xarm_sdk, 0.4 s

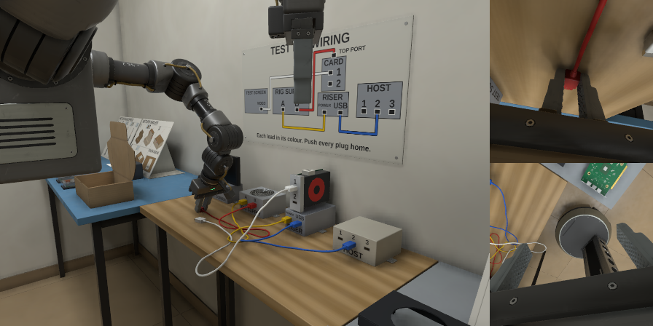R 380 -310 379, 0 0 -100, -64 -77 0, 110. L 487 322 15, -8 50 -86, -99 -15 0, 18. Camera 72 -671 375, 50 84 -19, 86 -51 -2
right.set_servo_cartesian([380.2, -309.7, 379.3, -179.9, -0.2, -39.9])
right.set_gripper_position(850)
left.set_servo_cartesian([486.8, 321.9, 15.4, 180.0, 30.2, -81.3])
left.set_gripper_position(137)

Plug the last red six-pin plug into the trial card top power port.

right.set_servo_cartesian([380.8, -309.6, 379.2, -179.9, -0.2, -39.9])
left.set_servo_cartesian([489.1, 317.2, 56.0, 181.7, 29.6, -79.1])
left.set_gripper_position(0)
